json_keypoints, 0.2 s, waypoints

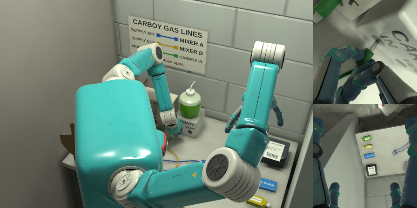R 363 -211 708, 0 0 -100, 0 100 0, 126, tips 0 -73 123, 72 0 123, 0 72 123, -72 0 123. L 310 495 46, 27 39 -88, 50 72 48, 0, tips 0 -23 80, 11 0 121, 0 6 96, -11 0 121. Base. Camera -12 -948 1426, 12 77 -63, 99 -16 -2
{"right": {"points": [363.0, -211.4, 828.1, 362.8, -284.4, 708.1, 362.7, -138.3, 708.2], "thumb": [0.0, -72.6, 123.2], "index": [72.4, 0.0, 123.3], "middle": [0.0, 72.4, 123.3], "ring": [-72.4, 0.0, 123.3]}, "left": {"points": [277.1, 447.1, 151.3, 314.6, 501.7, 50.8, 304.7, 487.3, 41.2], "thumb": [0.0, -23.1, 79.6], "index": [11.2, 0.0, 121.2], "middle": [0.0, 6.2, 96.3], "ring": [-10.9, 0.0, 121.2]}, "base": [0.0, 0.0, 0.000]}

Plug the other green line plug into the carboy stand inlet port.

{"right": {"points": [363.0, -211.1, 828.2, 362.8, -284.1, 708.2, 362.7, -138.0, 708.2]}, "left": {"points": [281.4, 453.9, 151.9, 319.1, 508.8, 51.6, 309.2, 494.3, 42.0], "thumb": [0.0, -23.3, 85.0], "index": [-4.2, 0.0, 111.7], "middle": [0.0, 14.1, 83.9], "ring": [4.3, 0.0, 111.7]}}
